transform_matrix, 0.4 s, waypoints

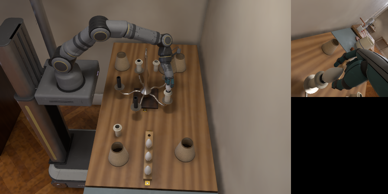R 572 -25 232, 2 0 -100, 18 -98 1, 17, tips 3 20 105, 22 59 105, 5 38 58. Base. Camera 481 -927 1165, -2 65 -76, 100 4 1
matrix: 0.984 0.176 0.017 0.572 0.176 -0.984 -0.004 -0.025 0.016 0.007 -1.000 0.232; gripper: 0.017; thumb: 0.003 0.020 0.105; index: 0.022 0.059 0.105; middle: 0.005 0.038 0.058
base: 0.000 0.000 0.000

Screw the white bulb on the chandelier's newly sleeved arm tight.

gripper: 0.000; thumb: 0.006 0.037 0.104; index: 0.022 0.042 0.102; middle: 0.005 0.038 0.057
